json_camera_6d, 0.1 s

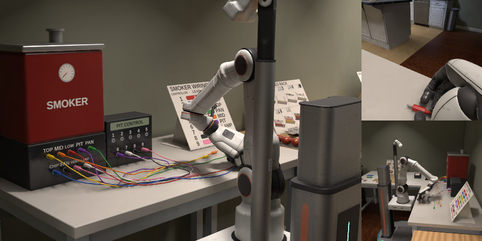R 242 165 1958, 28 76 59, 84 10 -53, 6, tips 25 47 155, 25 87 157, 9 61 105, -14 57 93, -30 56 85. Base. Camera 522, 0 -98 -18
{"arm": {"position": [0.242, 0.165, 1.958], "rotation": [0.460, -0.647, 0.609, 0.842, 0.099, -0.531], "gripper": 0.006, "thumb": [0.025, 0.047, 0.155], "index": [0.025, 0.087, 0.157], "middle": [0.009, 0.061, 0.105], "ring": [-0.014, 0.057, 0.093], "little": [-0.030, 0.056, 0.085]}, "base": [0.000, 0.000, 0.000]}

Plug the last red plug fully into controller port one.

{"arm": {"position": [0.242, 0.167, 1.958], "rotation": [0.460, -0.646, 0.609, 0.842, 0.099, -0.531], "gripper": 0.006, "thumb": [0.025, 0.047, 0.155], "index": [0.025, 0.086, 0.156], "middle": [0.009, 0.062, 0.104], "ring": [-0.014, 0.057, 0.093], "little": [-0.030, 0.056, 0.084]}, "base": [0.000, 0.000, 0.000]}
